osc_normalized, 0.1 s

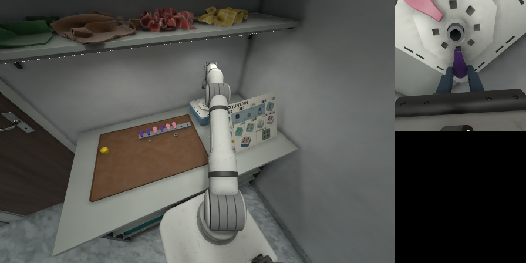R 764 -335 134, 13 -11 -99, 68 74 0, 27. Base. Camera -4 117 706, 61 -28 -74, -41 -91 0

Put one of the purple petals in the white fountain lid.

[-0.003, -0.004, -0.033, 0.000, 0.000, 0.000, 1.00, 0.000, 0.000, 0.000]
